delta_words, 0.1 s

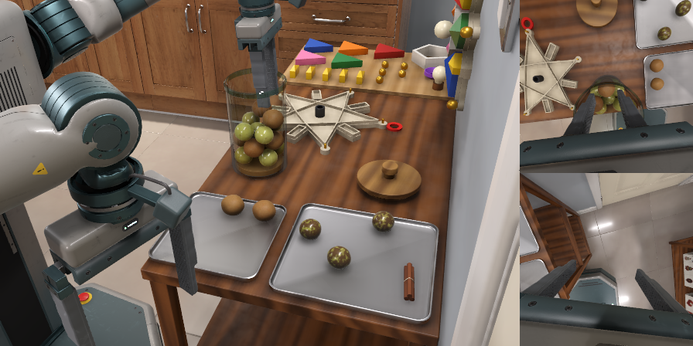R -159 470 402, 0 100 0, -67 0 -74, 128. L -6 461 954, 7 100 -3, -31 0 -95, 47. Base. Camera 636, -3 56 83, 100 5 0

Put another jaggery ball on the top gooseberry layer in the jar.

R right 0 L left 6 up 57 near 8 cw 2 B500500500
